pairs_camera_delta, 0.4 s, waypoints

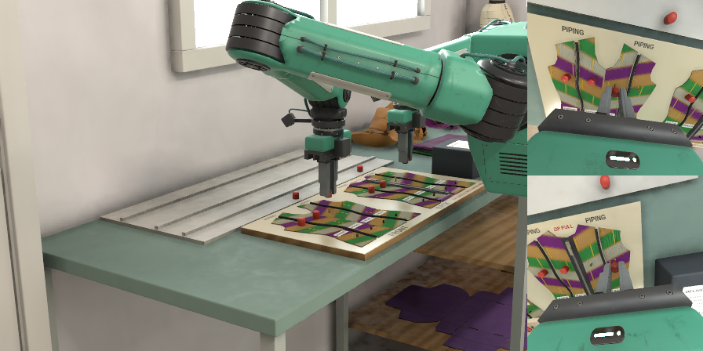R 347 -46 1982, 3 97 26, 60 -22 77, 14. L 136 29 1711, 1 97 25, 60 -21 77, 14. Base. Camera 532, -2 -97 -25

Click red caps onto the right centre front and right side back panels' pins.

R: position x=+2 y=+1 z=-4 rotation rx=-0.4 ry=-0.1 rz=+0.3 grip=-5 | L: position x=+2 y=+1 z=-2 rotation rx=-0.1 ry=+0.1 rz=+0.0 grip=-5 | base forward=+0 left=+0 turn_left=+0.0
